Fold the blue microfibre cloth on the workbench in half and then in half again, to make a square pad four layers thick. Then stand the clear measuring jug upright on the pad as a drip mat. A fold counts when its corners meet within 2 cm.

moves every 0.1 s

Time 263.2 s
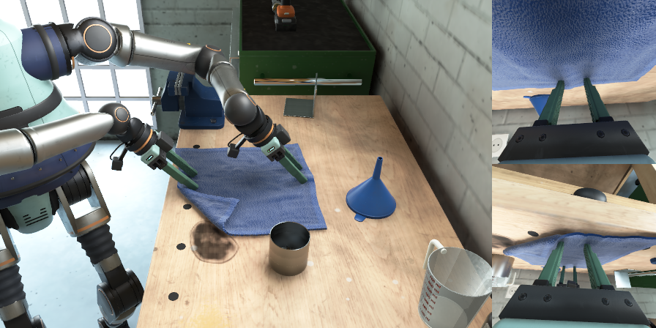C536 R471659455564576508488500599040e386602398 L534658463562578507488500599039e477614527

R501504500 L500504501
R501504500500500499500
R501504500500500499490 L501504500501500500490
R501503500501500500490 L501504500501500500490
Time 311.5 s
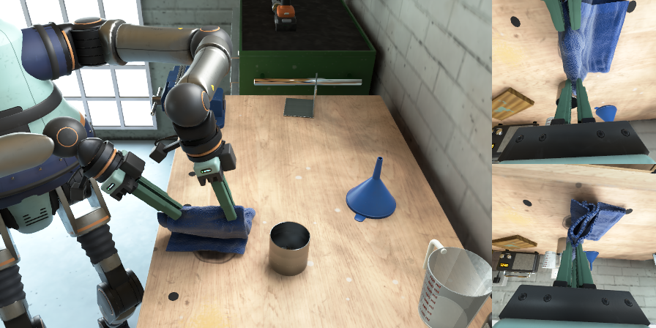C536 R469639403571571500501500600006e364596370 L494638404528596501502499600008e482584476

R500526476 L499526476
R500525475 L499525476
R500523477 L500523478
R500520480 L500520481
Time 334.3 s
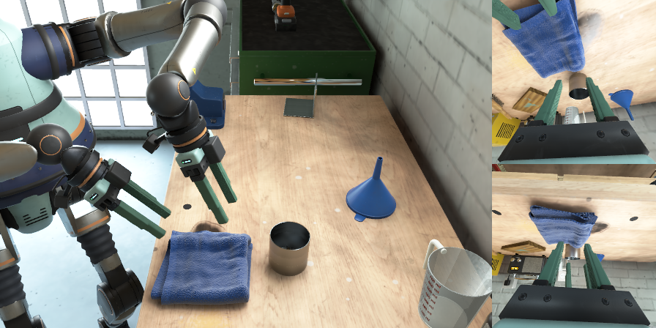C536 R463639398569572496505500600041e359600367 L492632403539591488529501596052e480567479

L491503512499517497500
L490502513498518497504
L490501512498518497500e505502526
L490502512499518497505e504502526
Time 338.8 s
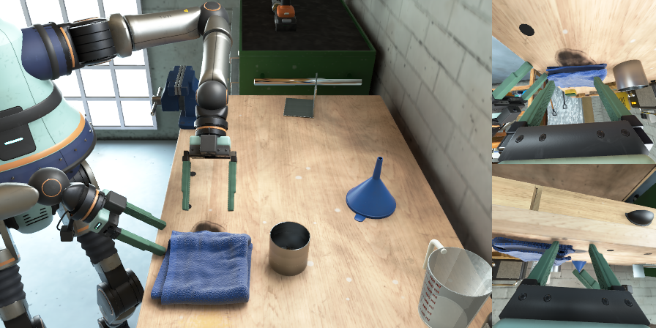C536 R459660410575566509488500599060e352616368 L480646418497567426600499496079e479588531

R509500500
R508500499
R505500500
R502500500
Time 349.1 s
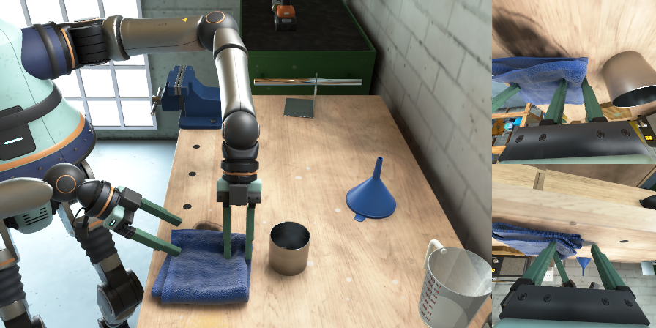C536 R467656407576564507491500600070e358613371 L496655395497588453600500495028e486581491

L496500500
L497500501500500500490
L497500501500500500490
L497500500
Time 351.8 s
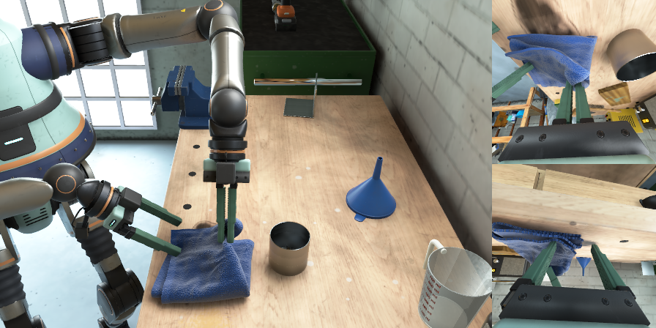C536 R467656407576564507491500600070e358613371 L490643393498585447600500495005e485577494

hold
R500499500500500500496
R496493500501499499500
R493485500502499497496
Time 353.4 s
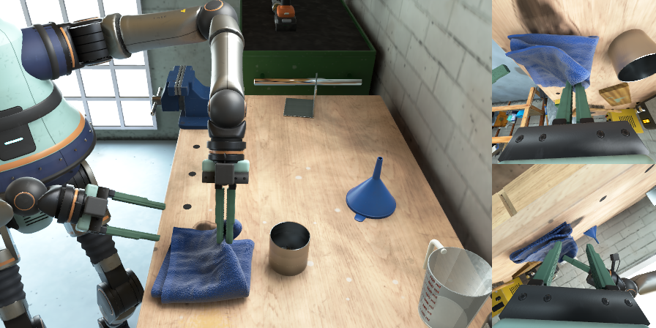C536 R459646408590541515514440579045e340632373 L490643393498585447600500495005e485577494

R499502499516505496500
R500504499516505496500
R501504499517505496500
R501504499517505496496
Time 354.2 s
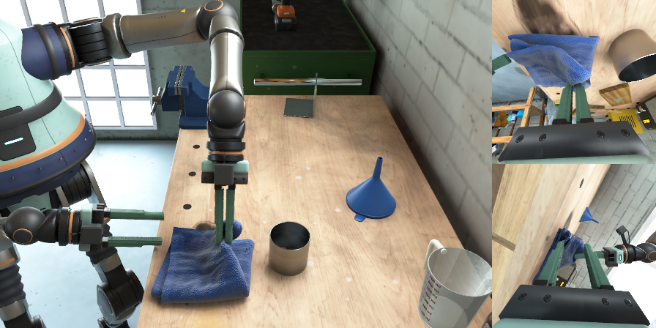C536 R460650407596521517513408537037e333646383 L490644393498585447600500495005e485577494

R500504499514505497500
R500504499512503498500
R501502499507502498500
hold
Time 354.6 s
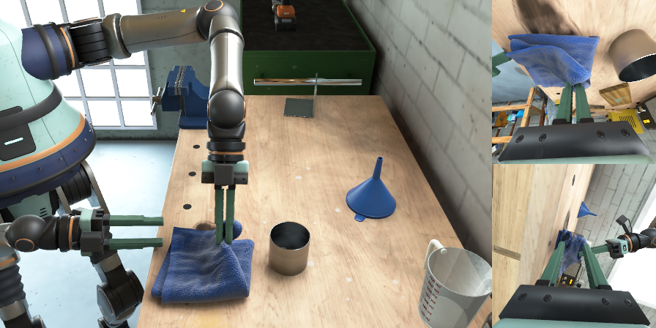C536 R460651407598515516512403523036e331650388 L490644393498585448600500495005e485577494

R500499500
hold
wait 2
R503500503
R507500506
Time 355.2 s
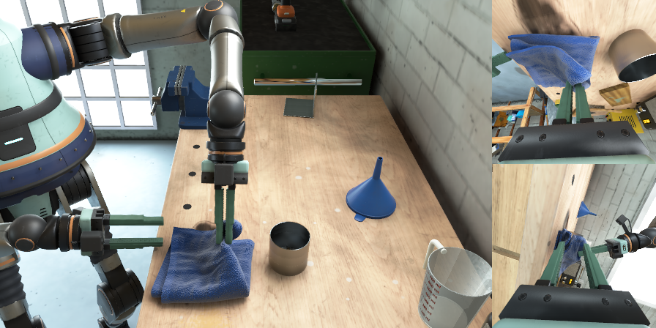C536 R461651407598515515512403523036e332650389 L490644393498585447600500495005e485577494

R510500507
R511500505
R511499502
R511499500
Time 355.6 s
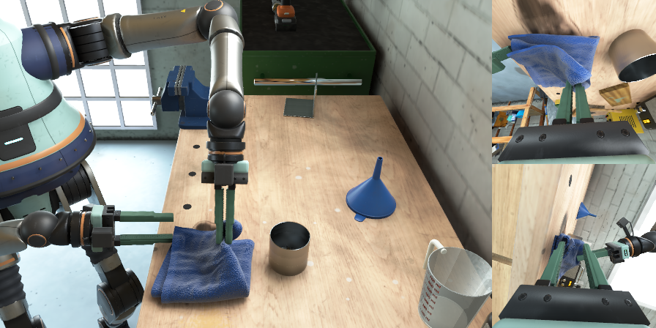C536 R465651409598515515512403523036e336651391 L490644393498585447600500495005e485577494

R510499500501500501500
R509499502
R506498503502500500500
R504497503503500500500
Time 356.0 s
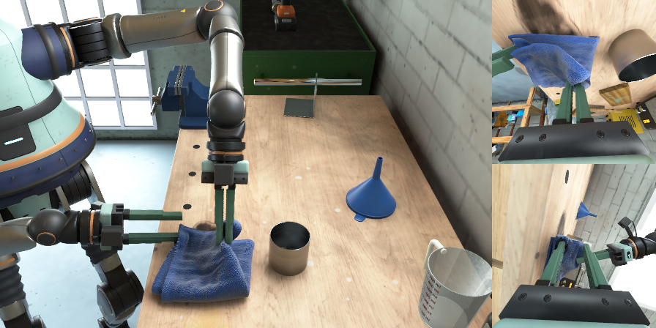C536 R469650410597516516512403522036e340650392 L490644393498585447600500495005e485577494

hold
R500499501
hold
hold
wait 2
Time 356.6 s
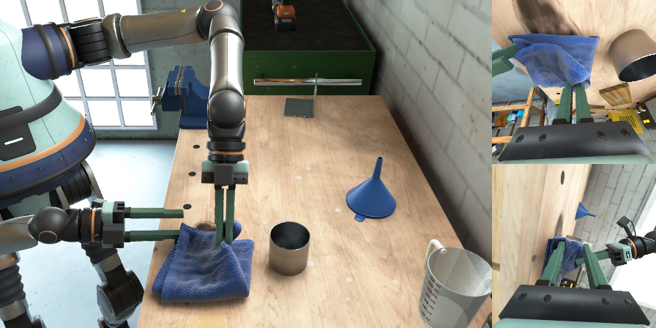C536 R469650410597516516512403520036e341650392 L490644393498585447600500495005e485577494

R501502498501501500500
R501504497501501500492
R501505498
R502505498500500500486
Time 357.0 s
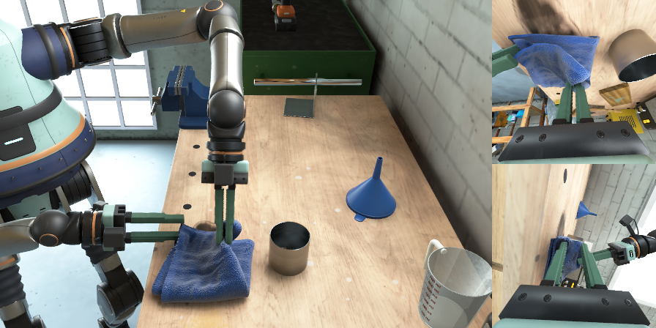C536 R470651409598516515513403519024e341650392 L490644393498585447600500495005e485577494

R502504499
R502504499500500500490
R501504499500500500490
R501503499
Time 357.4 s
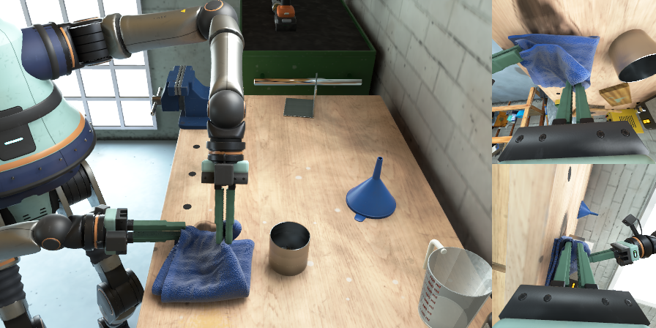C536 R470653409598515515512403519010e341650392 L490644393498585447600500495005e485577494

hold
R500501500
hold
R500501500500500500495
R500501500500500500495
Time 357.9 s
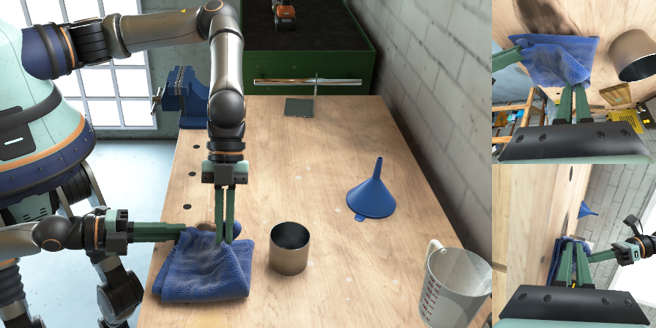C536 R471653409598515515512403519003e341650392 L490644393498585447600500495005e485577494

hold
hold
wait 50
R496495499501500501500 L501500500499499500500
R492491498502500501500 L502499501
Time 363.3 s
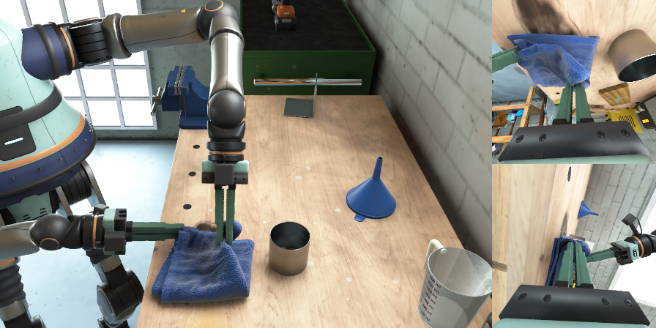C536 R469652408598516515513402518003e341650392 L490644393498585447600500496005e485577494

R490488498503501501500 L502499501
R490487498504501501500 L502498500
R490487498504500500500 L502499500
R491489498503500500500 L502499500
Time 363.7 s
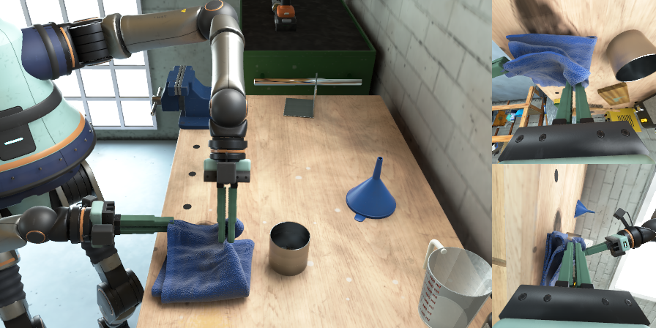C536 R465647407598516515514402512003e337650391 L491643394498585447600500496005e485577495

R495494499502500500500
hold
R500500499
hold
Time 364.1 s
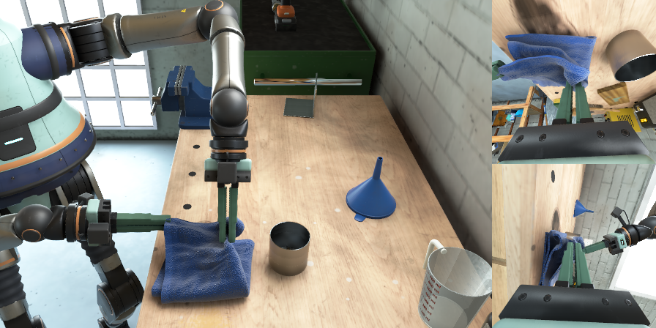C536 R464646407597516516514402511003e336651391 L491643394498585447600500496005e485577495

hold
hold
R501500500 L501505501
R503499500 L503510501501500500500
R503499500 L504513502502500500500
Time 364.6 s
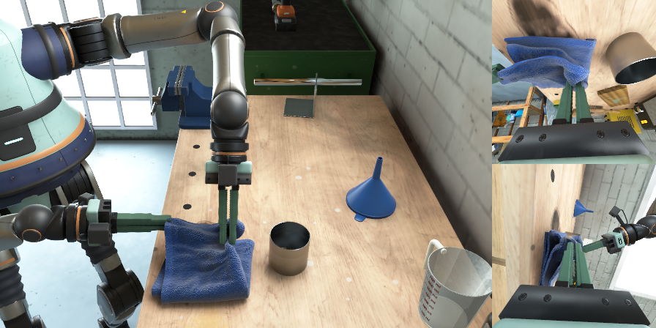C536 R465645407598516516514402511003e337650391 L492645394498585447600500496005e485578495

R503499500 L503514501502500500500
R503499500 L503514501502500500500
R503499500 L503511501
L501507501501500499500
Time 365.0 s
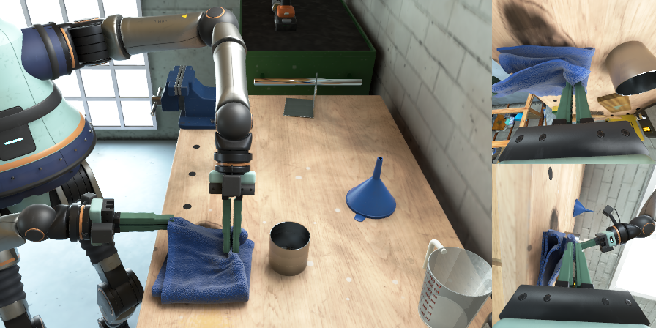C536 R466645407598516516514402511003e338650391 L493651394498586450600500496005e486580493

hold
L500500500500500500500
hold
hold
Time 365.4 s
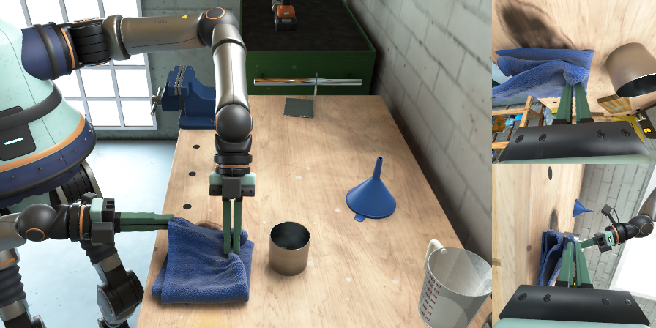C536 R466645407598516516514402511003e338650391 L493651395498587450600500496005e486580493

hold
R496499500501502500525 L499497499
R492499500502503500536 L499494499
R488502500504503500500 L498492499499500500500
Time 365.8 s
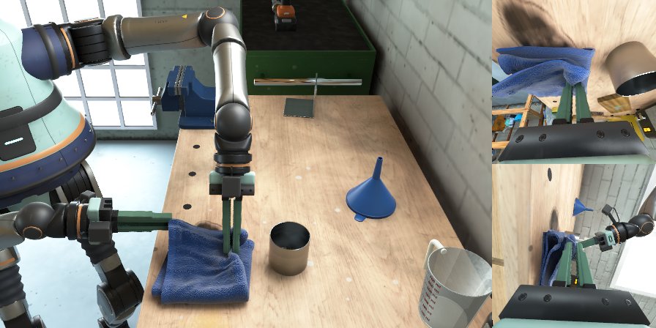C536 R464645407598516514514401509012e337652393 L493650394498586450600500496005e485580493

R488507499505503501528 L498493499
R492511498505502501500 L498493499
R498512499504501500500 L498494499e499495500
R501509499 L499497499e499495500
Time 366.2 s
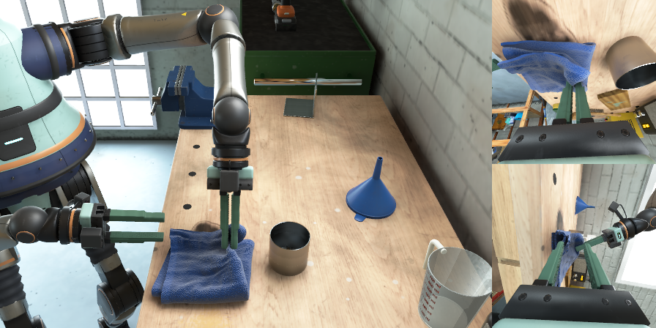C536 R461649407598516512515401502040e333654396 L492647394498586449600500496005e485578493

L500499499499501500500
L500500500
hold
hold
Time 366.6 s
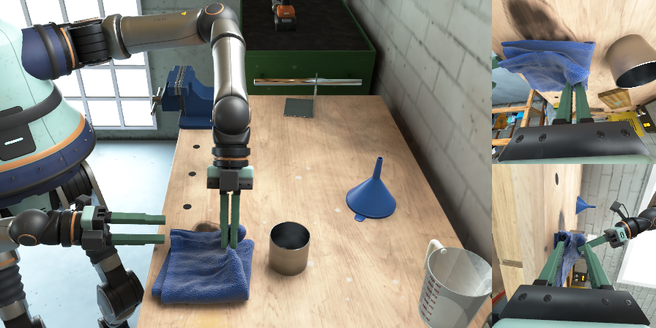C536 R461650407598515512515401502040e333654396 L492647394498586448600500495005e485578493

R501503503494499498500
R504505505489498496500
R507504504491499497500e505501504
R509502501494499498500e508501506
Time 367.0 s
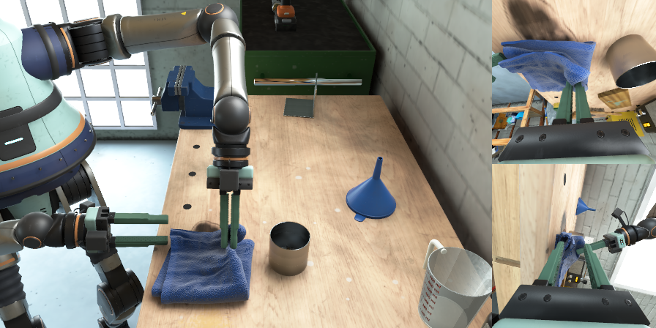C536 R463651408598513512512401513040e333654396 L492647394498586448600500495005e485578493

R510501500e509499503
R511500498e510497499
R511499498e510497498
R509500499e509497498
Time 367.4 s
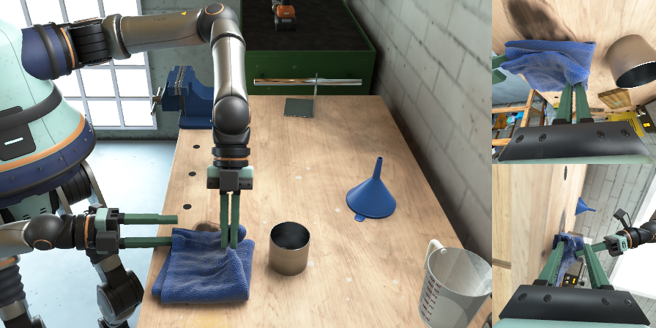C536 R467651408598512512510402515040e338653397 L492647394498586448600500495005e485578493

R505500499e505498499
Re502499500
hold
R500501500
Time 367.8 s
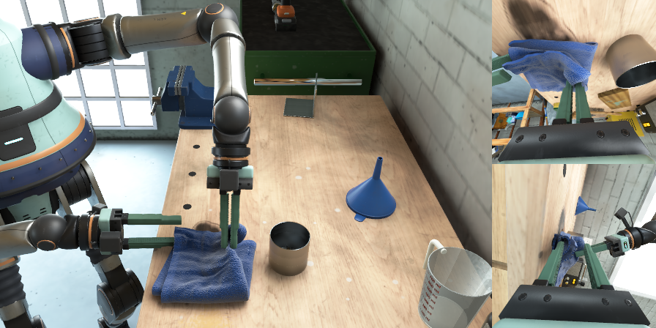C536 R469651407598512512511402515040e339653396 L492647394498586448600500495005e485578493

hold
R498499500503501502500
R496497500505501503500
R499497500504501503500
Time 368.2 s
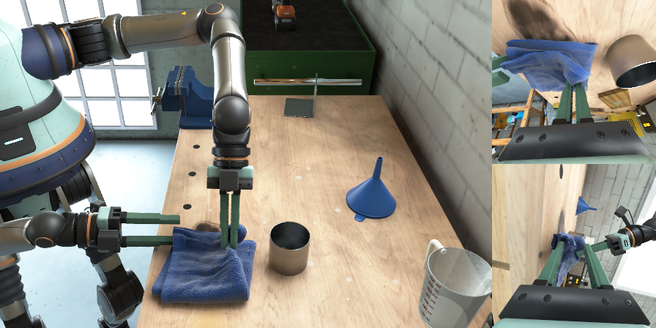C536 R468651407598515512513401511040e339654398 L492647394498586448600500495005e485578493

R503498498503501502500
R506499499
R508500498
R508500499
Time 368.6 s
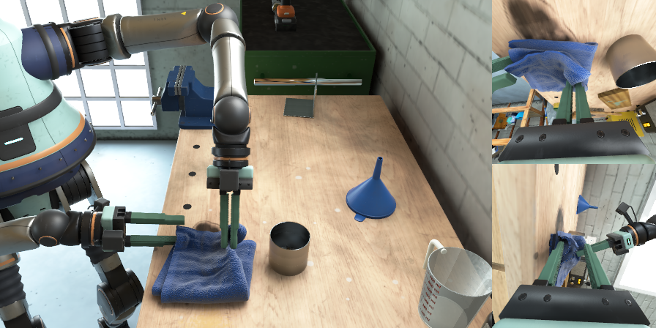C536 R471650407598516512515401509040e341653398 L492647394498586448600500495005e485578493

R507500499
R505500499
hold
hold
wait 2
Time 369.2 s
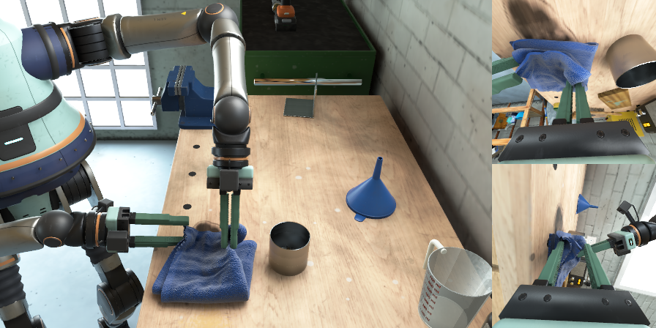C536 R472650406598516511515402509040e343652398 L492647394498586448600500495005e485578493

R500498501501499502507
R501496501501499504514
R502494501501499505500
R502494501502499506504
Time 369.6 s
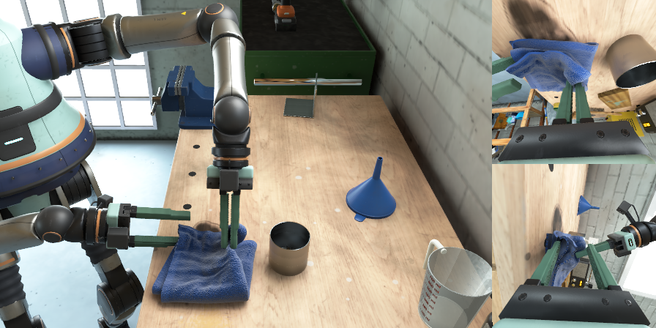C536 R473649407597520513519402508054e345651397 L492647394498586448600500495005e485578493

R502495502501499508500
R503496503500500510500
R504498505500500512500
R505499505500500512500
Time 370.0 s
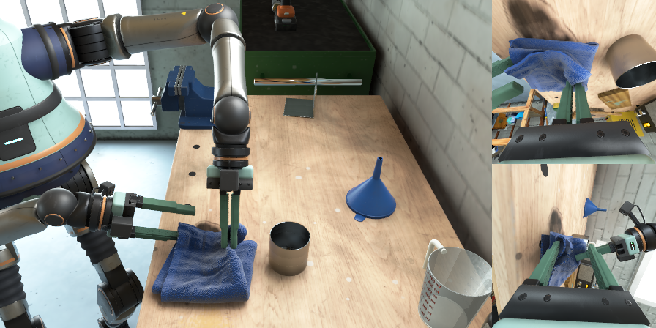C536 R474647408593534514533406507057e350648396 L492647394498586448600500495005e485578493

R504500505500499512500
R503499504500499510500
R502499503500500506500
hold
